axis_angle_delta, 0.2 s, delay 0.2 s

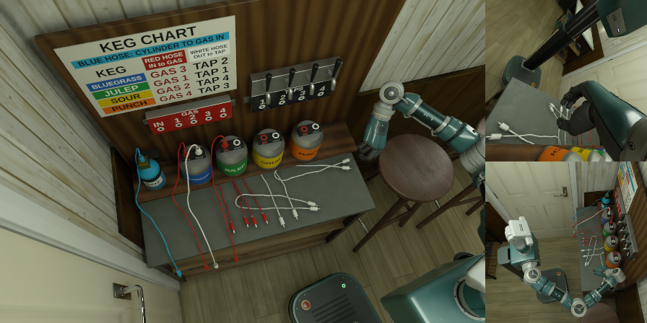R 515 -178 1029, 10 25 -96, -90 43 2, 26, tips 15 26 125, 24 67 125, 6 67 125, -10 40 66, -21 39 59. Base. Camera 210 422 2057, 39 -18 -91, -41 -91 0

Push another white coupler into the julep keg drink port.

position: 2.0 -2.4 -8.3; rotation: -0.94 0.07 -0.33 14.3; thumb: 0.0 0.0 0.0; middle: 0.0 0.1 0.0; ring: 0.0 0.0 0.0; little: 0.1 0.0 0.0
base: 0.0 0.0 0.0
